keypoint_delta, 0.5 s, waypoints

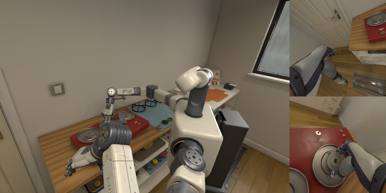R -224 650 902, 0 100 0, -11 1 -99, 75, tips 15 1 125, 24 91 126, 6 91 125, -10 42 58, -22 41 52. L -163 463 343, 0 100 0, 97 0 -22, 96, tips 15 12 123, 21 -106 124, 4 -106 125, -13 -107 122, -28 -104 102. Base. Camera 754, 3 42 91, 100 -6 0

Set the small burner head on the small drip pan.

R594472520528500498472501504t500499500i500503500m500503500r500499507l500499505 L501500500 B500500500
